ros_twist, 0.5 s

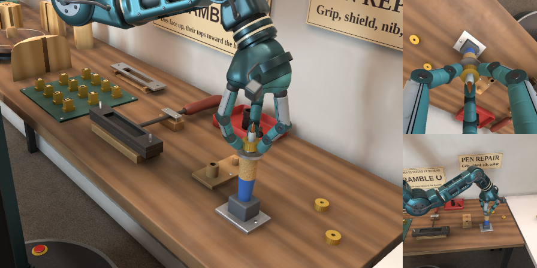R 567 -126 156, -1 0 -100, -88 47 1, 26, tips 0 -21 153, 19 11 153, -18 10 153. Base. Camera 622 -767 507, -18 86 -48, 97 23 5

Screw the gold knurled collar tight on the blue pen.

twist: {linear: {x: -0.001, y: 0.001, z: -0.001}, angular: {x: -0.02, y: 0.00, z: -1.91}}
gripper: {position: 0.008}
thumb: {thumb_x: 0.000, thumb_y: 0.031, thumb_z: -0.015}
index: {index_x: -0.036, index_y: -0.020, index_z: -0.021}
middle: {middle_x: 0.035, middle_y: -0.020, middle_z: -0.021}
cmd_vel: {linear: {x: 0.000, y: 0.000}, angular: {z: 0.000}}
